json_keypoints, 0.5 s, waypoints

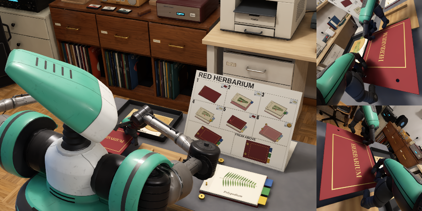R 501 184 50, 4 7 -100, 53 84 8, 29, tips 16 17 107, 16 78 108, 6 44 75, -10 40 66, -22 39 60. L 490 357 50, 4 -8 -100, -61 78 -8, 30, tips 16 -16 107, 16 -78 107, 6 -44 74, -10 -40 66, -22 -39 59. Base. Camera -571 -680 1131, 69 46 -56, 52 -85 -7
{"right": {"points": [496.3, 175.2, 169.9, 487.5, 163.2, 48.3, 513.6, 204.6, 52.3], "thumb": [15.9, 16.7, 107.1], "index": [16.0, 78.0, 107.9], "middle": [6.2, 43.7, 74.5], "ring": [-9.6, 40.4, 66.2], "little": [-21.5, 39.1, 59.7]}, "left": {"points": [485.1, 365.8, 169.5, 474.2, 376.2, 47.9, 504.9, 336.9, 52.1], "thumb": [15.6, -15.6, 107.4], "index": [16.0, -77.7, 107.1], "middle": [6.1, -43.6, 74.0], "ring": [-9.7, -40.3, 65.8], "little": [-21.7, -39.4, 59.3]}, "base": [0.0, 0.0, 0.000]}

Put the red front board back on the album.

{"right": {"points": [507.2, 51.7, 173.4, 501.3, 46.7, 52.4, 519.4, 75.9, 55.2], "thumb": [21.8, 18.7, 103.1], "index": [16.0, 77.8, 108.0], "middle": [6.2, 43.7, 74.6], "ring": [-9.6, 40.4, 66.3], "little": [-21.4, 39.1, 59.9]}, "left": {"points": [495.1, 229.9, 172.4, 488.6, 232.6, 51.4, 510.2, 206.1, 54.5], "thumb": [20.7, -19.6, 103.4], "index": [16.1, -77.3, 107.2], "middle": [6.1, -43.6, 74.1], "ring": [-9.7, -40.3, 65.9], "little": [-21.5, -39.4, 59.5]}}
